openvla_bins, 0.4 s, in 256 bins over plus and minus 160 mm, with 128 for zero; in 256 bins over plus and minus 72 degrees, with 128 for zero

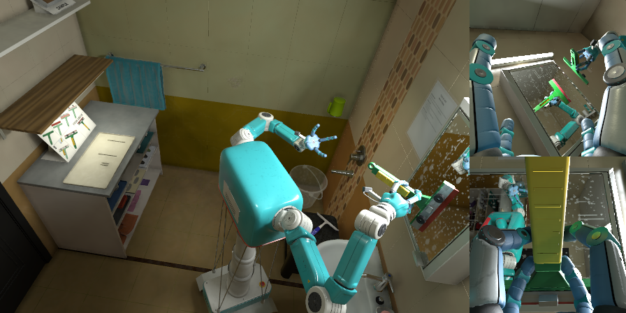R 570 118 978, 79 -38 47, 47 -10 -87, 38, tips 0 -25 121, 25 0 122, 0 26 122, -26 0 121. L 411 -75 1414, 22 -3 -98, -95 23 -22, 126, tips 0 73 123, 73 0 123, 0 -73 123, -73 0 123. Base. Camera 1541, 7 -73 -68

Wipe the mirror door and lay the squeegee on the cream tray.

174 101 94 127 136 136 47 128 128 128 128 128 128 128 128 128 128 128 128 128 128 128 128 128 128 255 128 128 128 128 128 128 128 128 128 128 128 128 128 128 128
